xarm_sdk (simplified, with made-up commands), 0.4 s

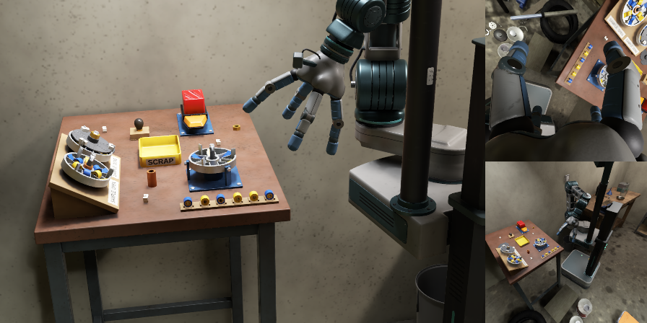R 80 360 195, 15 47 -87, 93 -36 -4, 160, tips 0 -93 158, 93 0 158, 0 93 158, -93 0 158. Base. Camera -1161 934 714, 86 -32 -40, -37 -93 -3
arm.set_servo_cartesian([79.9, 360.0, 194.7, -177.7, -29.7, 67.6])
arm.set_gripper_position(850)
arm.move_thumb(0.0, -93.3, 157.5)
arm.move_index(93.1, 0.0, 157.6)
arm.move_middle(0.0, 93.2, 157.6)
arm.move_ring(-93.1, 0.0, 157.6)
base.move(0.0, 0.0, 0.0)

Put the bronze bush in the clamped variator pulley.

arm.set_servo_cartesian([81.1, 359.9, 194.7, -177.5, -29.7, 67.6])
arm.move_thumb(0.0, -93.3, 157.6)
arm.move_middle(0.0, 93.1, 157.6)
base.move(113.9, 2.4, 2.5)
